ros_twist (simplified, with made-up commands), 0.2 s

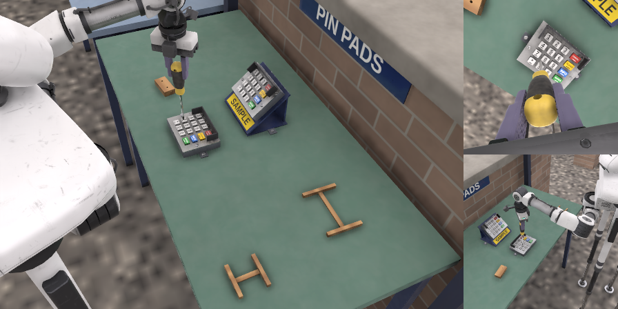R 646 223 220, 1 0 -100, 50 -87 1, 31. Base. Camera 99 -559 913, 47 49 -73, 73 -69 1

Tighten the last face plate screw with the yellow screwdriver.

twist: {linear: {x: 0.013, y: 0.053, z: -0.001}, angular: {x: -0.01, y: 0.00, z: 1.97}}
gripper: {position: 0.021}
cmd_vel: {linear: {x: 0.000, y: 0.000}, angular: {z: 0.00}}
